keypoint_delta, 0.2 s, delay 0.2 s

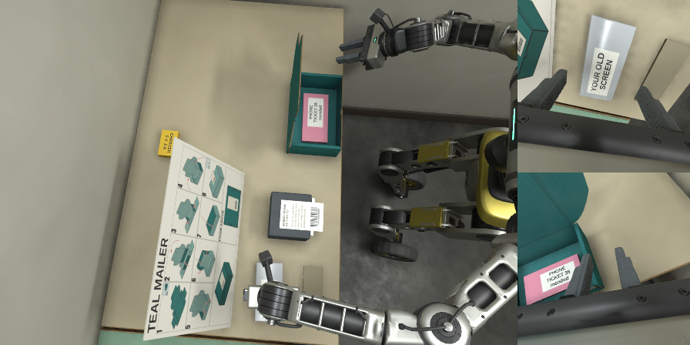R 248 873 595, -72 66 21, 28 0 96, 32. L 40 923 -53, 0 100 0, 100 0 -3, 99. Base. Camera 1011, 1 96 27, 100 -1 0

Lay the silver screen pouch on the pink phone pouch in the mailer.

L498544503501499498501499502 B500500500
